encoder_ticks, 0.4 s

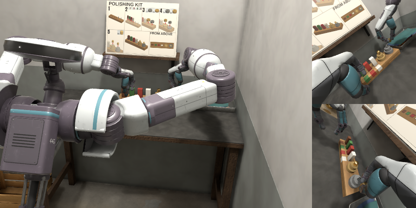R joints -36 119 72 82 114 -54 -37, 863 -417 932, 11 -8 -99, 66 75 1, 9, tips 21 42 153, 30 68 154, 5 75 154. L joints 141 20 -100 110 51 -71 86, 748 -152 939, 21 -5 -98, -94 25 -21, 38, tips 22 -29 153, 29 -87 155, 5 -87 154. Torso joints 277. Base. Camera -769 -471 1582, 90 9 -43, 12 -99 3
1639,3400,2872,2979,3340,1437,1629,9,21,42,153,30,68,154,5,75,154,3651,2279,910,3303,2631,1237,3025,38,22,-29,153,29,-87,155,5,-87,154,277,0,0,2048

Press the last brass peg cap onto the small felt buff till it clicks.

1647,3413,2858,2998,3321,1457,1674,0,24,69,142,29,53,147,6,63,149,3650,2279,909,3303,2630,1238,3025,37,22,-29,153,29,-87,155,5,-88,154,278,0,0,2048
